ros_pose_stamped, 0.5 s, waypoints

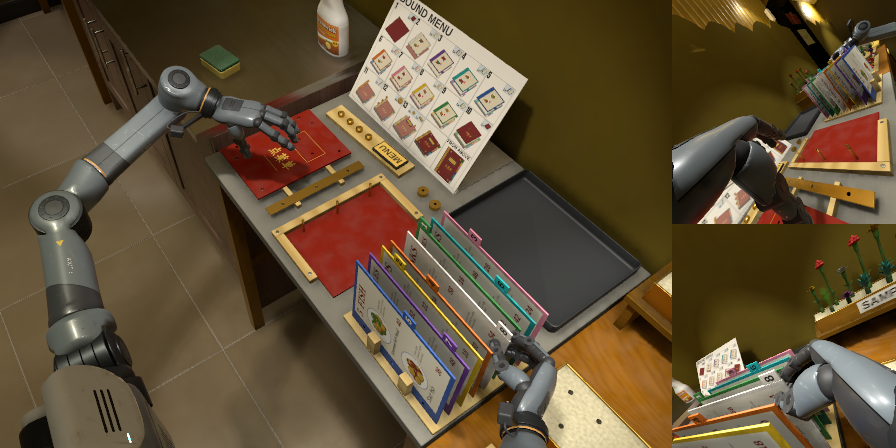R 655 -89 182, 10 94 -34, 99 -9 5, 5, tips 17 37 123, 25 59 125, 6 59 125, -14 59 121. L 536 529 145, 37 -32 -87, -65 58 -49, 96, tips 17 13 122, 29 -106 123, 6 -107 125, -18 -107 121. Base. Camera 223 -327 1042, 30 53 -79, 87 -49 -1
right_pose: {position: {x: 0.6552, y: -0.0891, z: 0.1822}, orientation: {x: -0.593, y: -0.563, z: -0.438, w: 0.373}}
right_gripper: {position: 0.0051}
right_thumb: {thumb_x: 0.0172, thumb_y: 0.0373, thumb_z: 0.1233}
right_index: {index_x: 0.0246, index_y: 0.0591, index_z: 0.1248}
right_middle: {middle_x: 0.0056, middle_y: 0.0587, middle_z: 0.1249}
right_ring: {ring_x: -0.0137, ring_y: 0.0593, ring_z: 0.1214}
left_pose: {position: {x: 0.5356, y: 0.5290, z: 0.1450}, orientation: {x: -0.398, y: 0.882, z: -0.228, w: 0.108}}
left_gripper: {position: 0.0960}
left_thumb: {thumb_x: 0.0169, thumb_y: 0.0126, thumb_z: 0.1220}
left_index: {index_x: 0.0291, index_y: -0.1060, index_z: 0.1235}
left_middle: {middle_x: 0.0056, middle_y: -0.1069, middle_z: 0.1246}
left_ring: {ring_x: -0.0180, ring_y: -0.1070, ring_z: 0.1210}
base: {forward: 0.0000, left: 0.0000, turn_left: 0.000}

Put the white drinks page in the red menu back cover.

right_pose: {position: {x: 0.6544, y: -0.0861, z: 0.1825}, orientation: {x: -0.597, y: -0.561, z: -0.433, w: 0.375}}
right_gripper: {position: 0.0000}
right_thumb: {thumb_x: 0.0198, thumb_y: 0.0604, thumb_z: 0.1146}
right_index: {index_x: 0.0232, index_y: 0.0441, index_z: 0.1200}
right_middle: {middle_x: 0.0056, middle_y: 0.0496, middle_z: 0.1223}
right_ring: {ring_x: -0.0132, ring_y: 0.0498, ring_z: 0.1198}
left_pose: {position: {x: 0.5342, y: 0.5302, z: 0.1450}, orientation: {x: -0.398, y: 0.880, z: -0.233, w: 0.108}}
left_thumb: {thumb_x: 0.0168, thumb_y: 0.0126, thumb_z: 0.1220}
